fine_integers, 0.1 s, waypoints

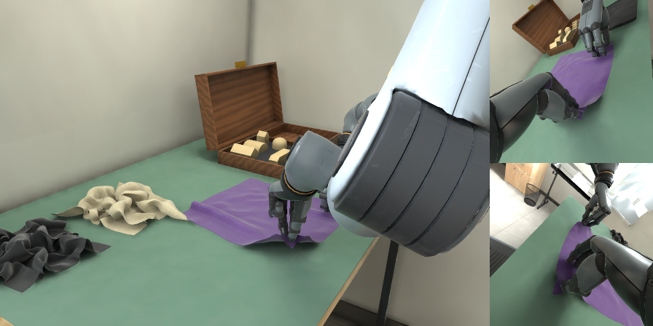R 312 -144 800, 0 10 -99, 13 99 10, 38, tips 17 20 124, 26 74 125, 6 74 124, -13 40 66. L 328 77 827, 3 -5 -100, -70 71 -5, 0, tips 16 -38 125, 24 -51 125, 6 -50 126, -14 -43 56. Base. Camera 42 745 1224, 48 -81 -34, -85 -52 4
31205,-14428,79970,-2021,-31261,-1619,3761,1750,1975,12379,2597,7378,12484,560,7395,12430,-1312,4031,6644,32808,7688,82658,-11810,28999,-866,0,1612,-3770,12491,2380,-5091,12502,560,-5024,12593,-1354,-4256,5613,0,0,0

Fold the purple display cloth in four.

31253,-14718,79715,-1877,-31248,-1646,4317,1575,1459,12402,2603,7503,12466,560,7454,12413,-1317,4031,6687,32877,7629,82669,-11794,28960,-864,38,2118,-7225,10906,2193,-3394,11751,560,-3415,11639,-1333,-4185,5680,7,0,7
